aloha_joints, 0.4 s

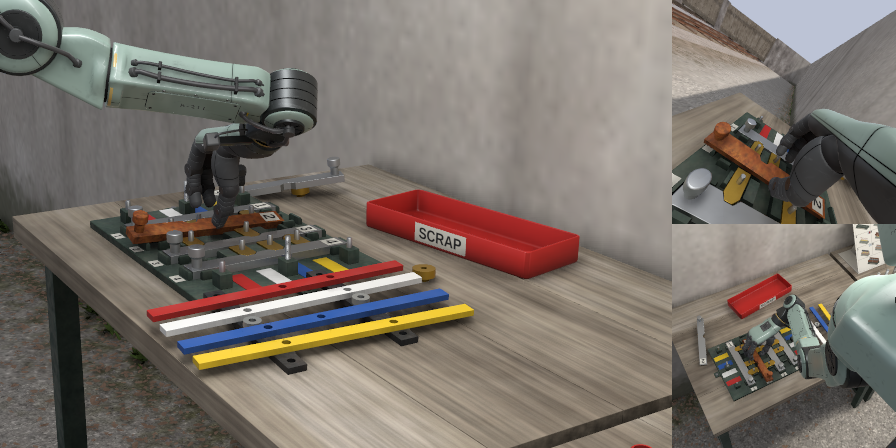R joints 27 25 55 50 -101 -108, 550 -52 47, -1 30 -95, 13 95 29, 36, tips 19 29 148, 31 84 150, 8 83 149, -14 49 80. Torso joints 828. Base. Camera -262 -1365 501, 59 75 -30, 78 -62 1
[0.464, 0.430, 0.963, 0.874, -1.763, -1.882, 0.31, 0.019, 0.029, 0.148, 0.031, 0.084, 0.150, 0.008, 0.083, 0.149, -0.014, 0.049, 0.080, 0.828, 0.000, 0.000, 0.000]

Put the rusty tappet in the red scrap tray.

[0.465, 0.467, 0.827, 0.866, -1.701, -1.960, 0.10, 0.019, 0.034, 0.149, 0.031, 0.074, 0.150, 0.008, 0.074, 0.149, -0.014, 0.049, 0.079, 0.828, 0.000, 0.000, 0.000]
